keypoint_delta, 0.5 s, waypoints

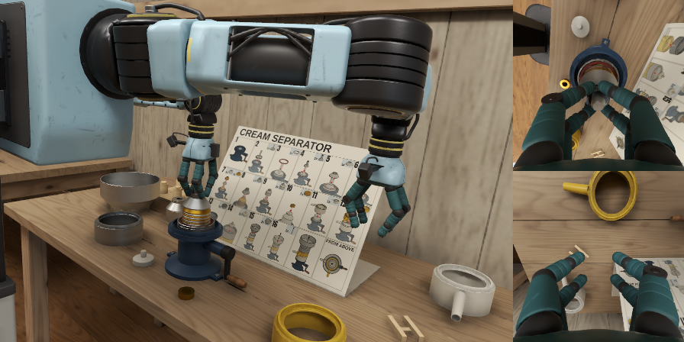R 245 243 700, 0 100 0, -78 -1 62, 37, tips 19 -26 132, 19 27 131, -19 26 131, -19 -25 131. L -119 272 909, 0 100 0, 40 0 92, 2, tips 20 7 129, 19 -12 130, -19 -10 130, -19 11 130. Base. Camera 473, 2 22 97, 100 -9 0

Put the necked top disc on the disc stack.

Rt500500500i500500500m500500500r500500500 L500509501499500495502500503t498489494i500521489m500519489r500479488 B500500500
